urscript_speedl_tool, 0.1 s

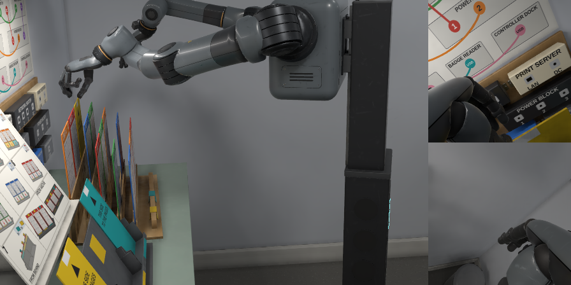R -295 332 2141, 0 100 0, -75 0 66, 96, tips 17 -13 122, 29 106 123, 6 107 125, -18 107 121. L -439 359 1821, -27 96 6, 95 26 14, 14, tips 17 -32 124, 25 -62 125, 6 -62 124, -13 -40 67. Base. Camera 689, -1 28 96, 100 4 0

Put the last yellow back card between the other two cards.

speedl(in_tool([0.000, 0.000, 0.000, 0.00, 0.00, 0.00]), a=5) # right
rq_move(0) # right
set_thumb([0.000, 0.000, 0.000]) # right
set_index([0.000, 0.000, 0.000]) # right
set_middle([0.000, 0.000, 0.000]) # right
set_ring([0.000, 0.000, 0.000]) # right
speedl(in_tool([-0.002, 0.020, 0.036, 0.00, 0.00, 0.00]), a=5) # left
rq_move(218) # left
set_thumb([0.000, 0.000, 0.000]) # left
set_index([0.000, 0.000, 0.000]) # left
set_middle([0.000, 0.000, 0.000]) # left
set_ring([0.000, 0.000, 0.000]) # left
set_base([0.000, 0.000, 0.00])
